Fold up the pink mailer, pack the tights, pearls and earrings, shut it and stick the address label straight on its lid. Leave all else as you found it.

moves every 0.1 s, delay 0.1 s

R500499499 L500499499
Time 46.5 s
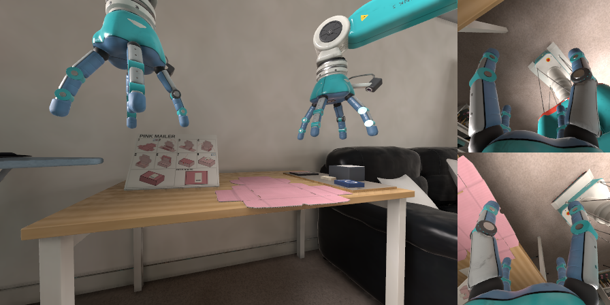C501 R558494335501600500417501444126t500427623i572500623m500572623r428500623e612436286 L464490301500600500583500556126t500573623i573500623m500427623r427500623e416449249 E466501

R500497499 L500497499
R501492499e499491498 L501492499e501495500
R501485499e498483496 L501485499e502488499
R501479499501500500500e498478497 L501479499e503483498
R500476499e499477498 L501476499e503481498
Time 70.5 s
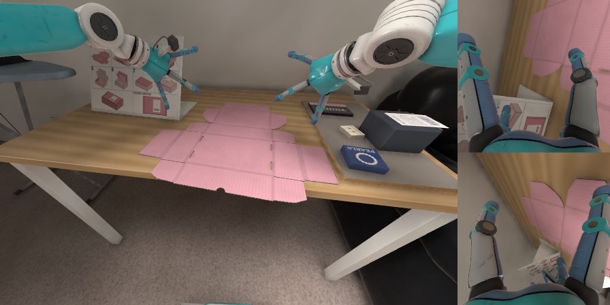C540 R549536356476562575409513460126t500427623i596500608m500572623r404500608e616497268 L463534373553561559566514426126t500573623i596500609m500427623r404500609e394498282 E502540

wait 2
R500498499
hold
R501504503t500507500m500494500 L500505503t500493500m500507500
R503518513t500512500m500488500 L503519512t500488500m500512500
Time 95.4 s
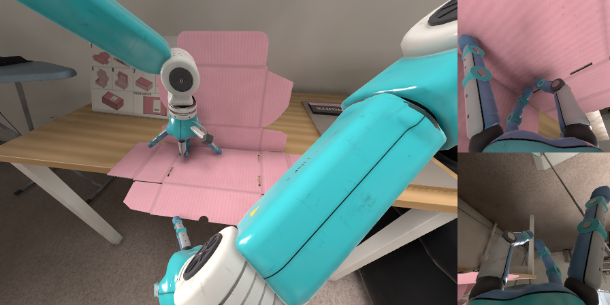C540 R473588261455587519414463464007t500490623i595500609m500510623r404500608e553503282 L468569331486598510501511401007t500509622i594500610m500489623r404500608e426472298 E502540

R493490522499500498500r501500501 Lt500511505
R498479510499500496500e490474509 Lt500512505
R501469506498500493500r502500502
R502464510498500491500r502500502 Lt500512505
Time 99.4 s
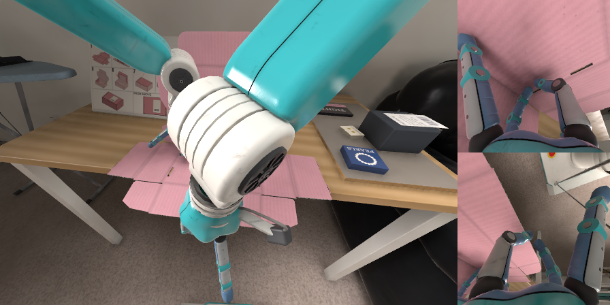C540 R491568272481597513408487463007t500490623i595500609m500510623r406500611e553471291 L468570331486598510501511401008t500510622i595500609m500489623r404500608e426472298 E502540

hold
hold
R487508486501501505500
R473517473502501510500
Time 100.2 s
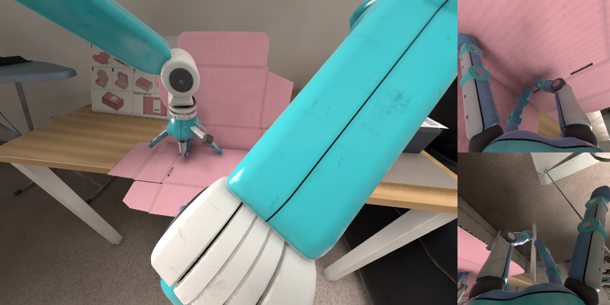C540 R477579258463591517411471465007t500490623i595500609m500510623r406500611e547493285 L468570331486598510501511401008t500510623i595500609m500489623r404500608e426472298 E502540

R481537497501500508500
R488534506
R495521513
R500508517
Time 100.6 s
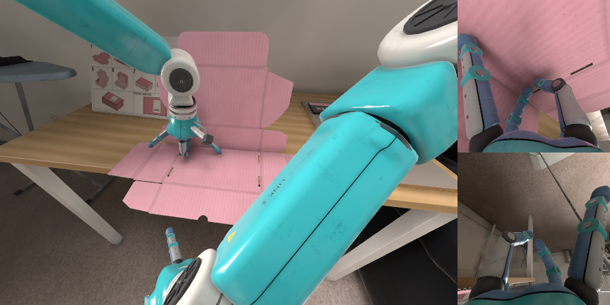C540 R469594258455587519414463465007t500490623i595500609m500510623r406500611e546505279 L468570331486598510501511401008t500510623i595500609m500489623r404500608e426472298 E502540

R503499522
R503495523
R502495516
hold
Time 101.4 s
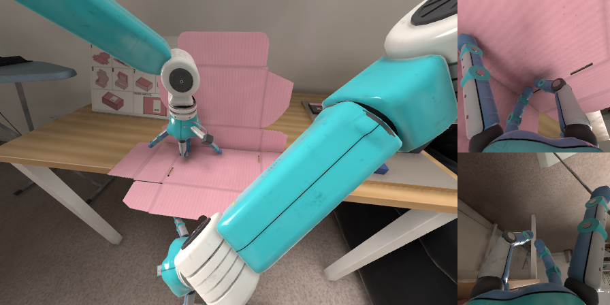C540 R471594267455587519414463465007t500490623i595500609m500510623r406500611e548502281 L468570331486598510501511401008t500510623i595500610m500489623r404500608e426473298 E502540

R499499499
hold
hold
hold
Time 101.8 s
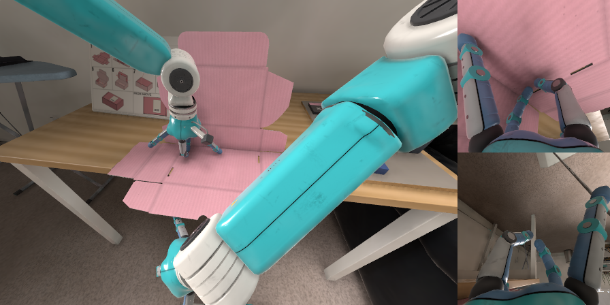C540 R470593267455587519414463465007t500490623i595500609m500510623r406500611e548502281 L468570331486598510501511401008t500510623i595500610m500489623r404500608e426473298 E502540

hold
R500499499e511513497
R500499498e520523493
R501500498e521526490
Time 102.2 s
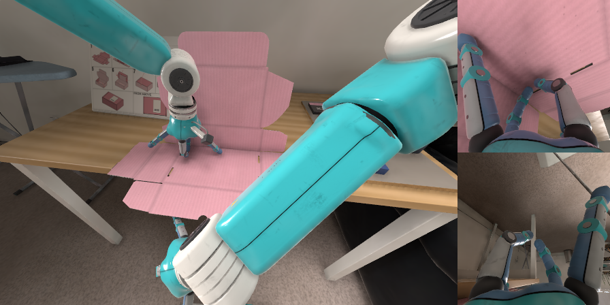C540 R470593267455587519414463465007t500490623i595500609m500510623r406500611e552506280 L468569331486598510501511401008t500510622i595500610m500489623r404500608e426472298 E502540

R499500499e519526487
R499499499499499500500e518524487
R500491501e512511494
R500483501500500500500e505497503
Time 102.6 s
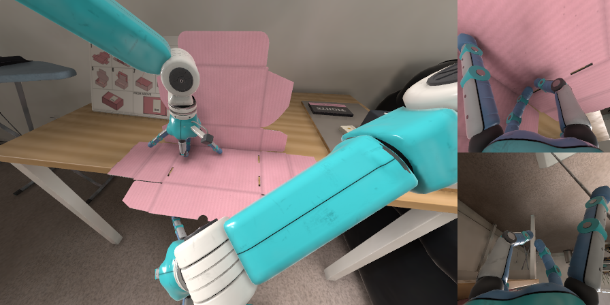C540 R470593267455588518414463465007t500490623i595500609m500510623r406500611e559515276 L468569331486598510501511401008t500510623i595500610m500489623r404500608e426472298 E502540

R500477499500500498500
R501472497500500495500
R502466502500500493500r495500495
R502462509500500491500r496500496
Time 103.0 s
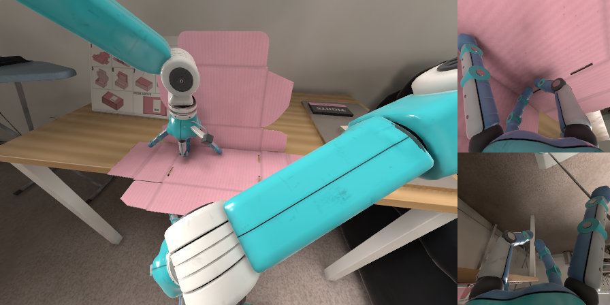C540 R471582266459590518412467465007t500490623i595500609m500510623r408500612e558507280 L468569331486598510501511401008t500510623i595500610m500489623r404500608e426472298 E502540

R503465517500500490500
R504470522500500491500r494500494
R505476527498500491500r491500492
R505481530497499490500r489500490
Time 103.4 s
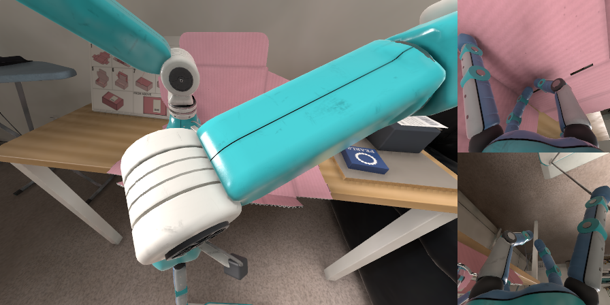C540 R473570273472595516409479464007t500490623i595500609m500510623r414500617e555496286 L468569331486598511501511401007t500509622i595500610m500489623r404500608e426472298 E502540

R505488532497500490500r484500486
R506493532497500490500r485500486 Lt500513506
R505499530496500491500r484500485 Lt500514506
R504503528496500491500r487500487
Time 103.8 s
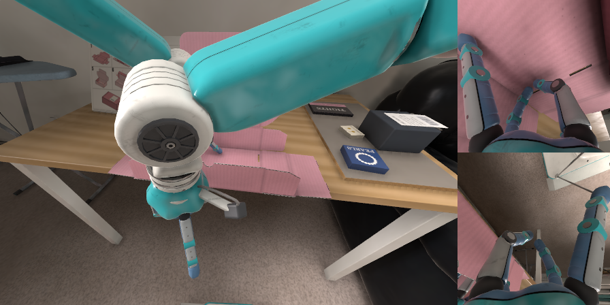C540 R476566284486598510408491463007t500490623i595500609m500510623r409500613e552490287 L468570331486598511501511401006t500508622i595500610m500489623r404500608e426472298 E502540

R503508524496501490500r488500487
R502510519496502491500r491500489 Lt500515506
R502507513498503494500r493500492
Rr495500493 Lt500516506
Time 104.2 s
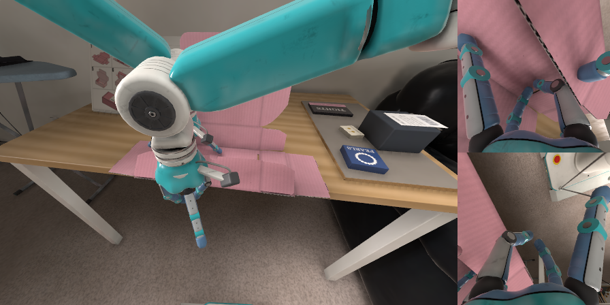C540 R477568291497600506407500463007t500490623i595500609m500510623r399500604e547490286 L468570332486598511501512401006t500508622i595500610m500489623r404500608e426473298 E502540

Rr496500494
R503505509497502498500r496500495 Lt500517506
Rr497500495
R503504509r497500495 Lt500518506
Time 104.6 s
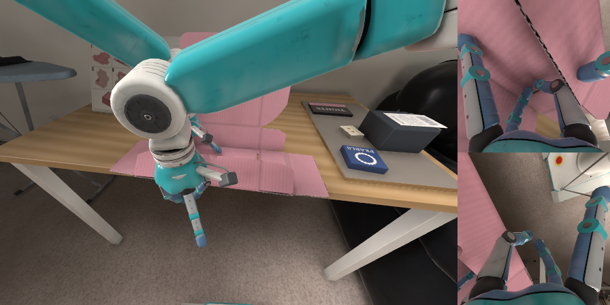C540 R477569291498600508407501463007t500490623i595500609m500510623r400500604e546490286 L468570332486598511501511401006t500508622i595500610m500489623r404500608e426473298 E502540

Rr497500495
Rr497500495
Rr496500494 Lt500519506
Rr496500494
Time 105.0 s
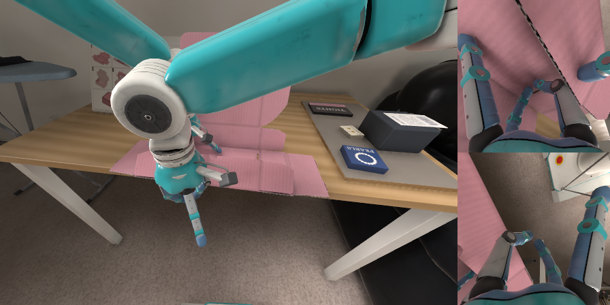C540 R477569291498600508407501462007t500490623i595500609m500510623r400500605e546490286 L468570332486598511501511401006t500508622i595500610m500489623r404500608e426473298 E502540

Rr496500493 Lt500519506
Rr496500493 Lt500519506
Rr495500493
Rr495500493 Lt500519506
Rr495500492 Lt500520506
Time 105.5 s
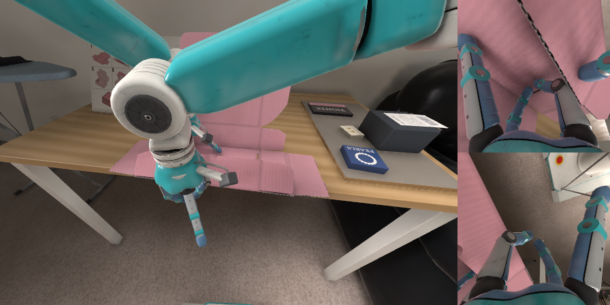C540 R477569291498600508407501462007t500490623i595500609m500510623r400500605e546490286 L468570332486598511501511401007t500509622i595500610m500489623r404500608e426473298 E502540

Rr495500492
Rr495500492
Rr494500492
Rr494500491
Rr494500491
Rr494500491
Rr494500491
Rr494500491
R503503508r494500491 Lt500520507
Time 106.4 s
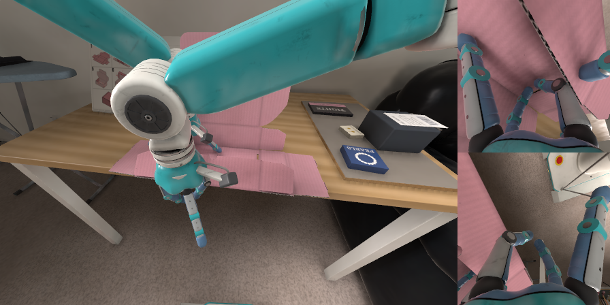C540 R477569291498600508407501462007t500490623i595500609m500510623r400500604e546490286 L468570332486598511501511401007t500509622i595500610m500489623r404500608e426473298 E502540

R502498500499502503500r494500491
R501494490501501508500r494500491e516497505
R498494477502501511500r495500492e516499504
R498496469503502511500r496500494e514503502
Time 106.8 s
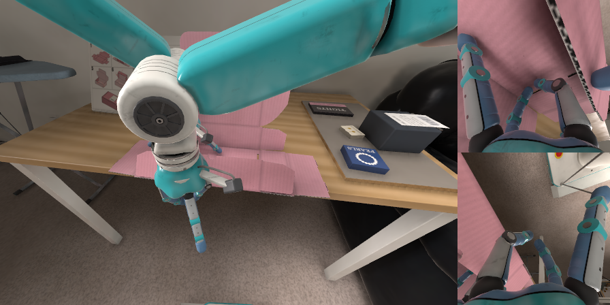C540 R476567286487599512408492463007t500490623i595500609m500510623r396500600e551489287 L468570332486598511501511401008t500510622i595500610m500489623r404500608e426472297 E502540

R512501468501502507500r497500494
R529504471r497500495
R538505472r498500495
R535505473r503500503 Lt500519507
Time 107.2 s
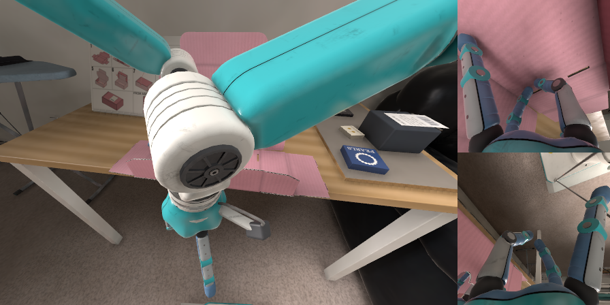C540 R486568273481597513408487464007t500490623i595500609m500510623r396500600e562491288 L468570332486598511501511401008t500510622i595500610m500489623r404500608e426472297 E502540

R521502483r505500506
R507500494r505500506
Rr503500503
Rr503500503
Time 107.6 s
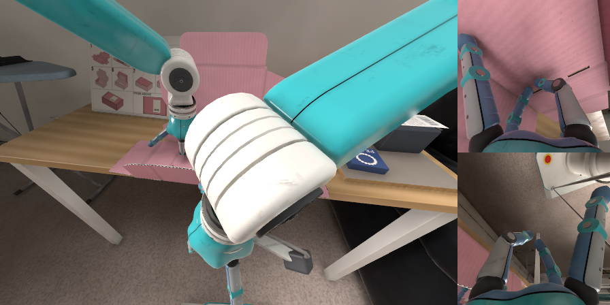C540 R491568269481597513408487464007t500490623i595500609m500510623r402500606e566492288 L468570332486598511501511401008t500510622i595500610m500489623r404500608e426472297 E502540

R503499499500499499500 Lt500518506
R520499497500497497500
R539499495500494494500
R548499494499491491500
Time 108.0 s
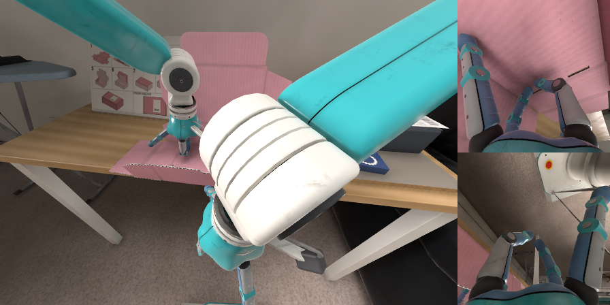C540 R500569268485598512409491460007t500490623i595500609m500510623r403500608e571490288 L468570332486598511501511401008t500510622i595500610m500489623r404500608e426472297 E502540

R548500494498490490500
R547500494498490490500
R548499493497490490500 Lt500517507
R548499493497491490500e522483500
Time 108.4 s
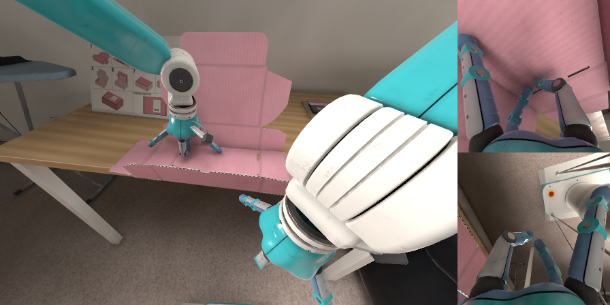C540 R521569265498600508416502446007t500490623i595500609m500510623r404500608e582483289 L468570332486598511501511401007t500510622i595500610m500489623r404500608e426472297 E502540

R547500495498493492500e523484498
R544502500499496495500
R539503506 Lt500518506
R525499513499499500500
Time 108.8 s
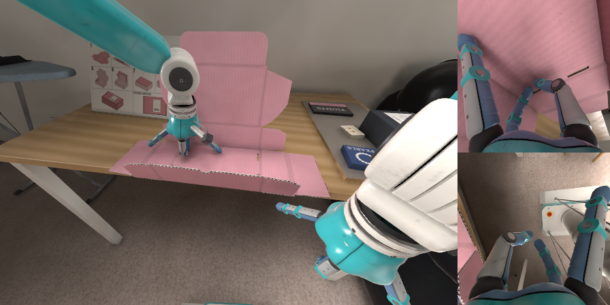C540 R540570266505600507420508440007t500490623i595500609m500510623r404500608e594477287 L468569332486598511501511401007t500509622i595500610m500489623r404500608e426472297 E502540

R510493519499498500500
R504489527499497498500
R502488532500495497500
R496488536500494497500r499500499
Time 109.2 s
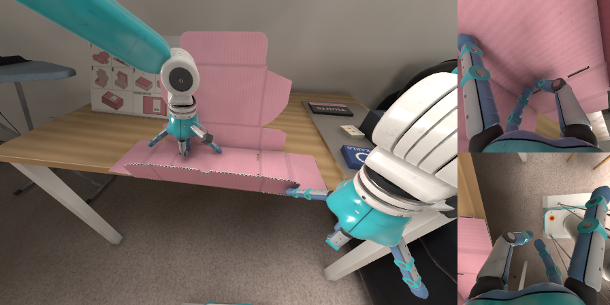C540 R544567276507600506424509436007t500490623i595500609m500510623r404500609e597469286 L468569332486598511501511401007t500509622i595500610m500489623r404500608e426472297 E502540

R487487537498493497500r499500499
R478488532496491496500
R471491524494490496500
R468494515488489498500r498500498
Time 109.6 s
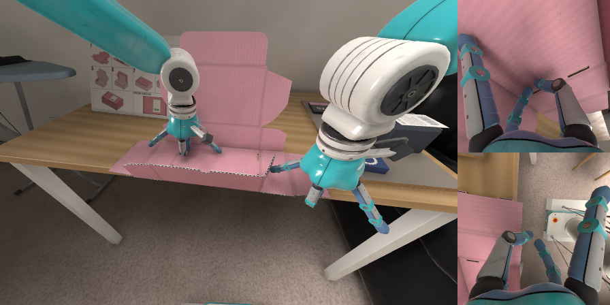C540 R535563290512599502433509426007t500490623i595500609m500510623r406500610e587464290 L468569332486598511501511401007t500509622i595500610m500489623r404500608e426472297 E502540

R468497507482488501500
R472502497478487504500
R479505490478487505500r497500497
R488504491486491504500e493515500 Lt500517507
